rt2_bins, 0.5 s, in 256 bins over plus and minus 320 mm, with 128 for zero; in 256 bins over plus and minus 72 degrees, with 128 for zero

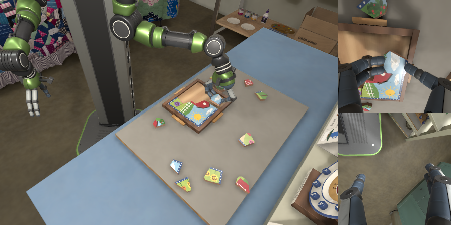R 237 -196 794, 24 4 -97, 96 12 24, 126, tips 0 -75 146, 12 74 147, -12 74 147. L 206 560 856, 0 0 -100, 67 74 0, 37, tips 0 28 129, 12 -27 131, -12 -27 131. Base. Camera 848 351 1496, -65 1 -76, -4 100 5

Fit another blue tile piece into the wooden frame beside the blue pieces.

0 128 128 128 128 128 128 0 128 128 128 128 128 128 128 128 128 127 128 126 128 128 128 209 128 128 128 128 128 128 128 128 128 128 128 128
